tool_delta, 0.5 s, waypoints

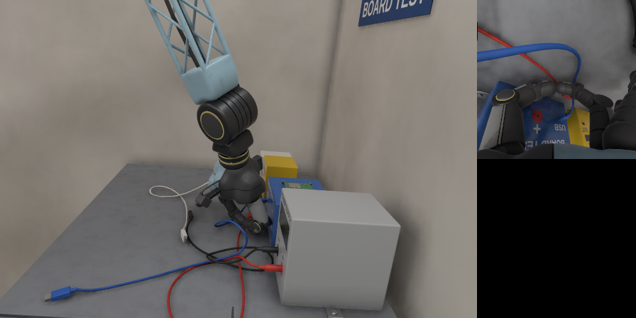R 42 371 730, 19 93 32, -67 -12 73, 0, tips 0 -11 158, 30 124 157, 0 8 161, -30 125 156. Camera 378, 2 29 96, 100 -7 0

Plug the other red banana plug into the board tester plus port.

R500500501t500503498i500495505m500493497r500493506
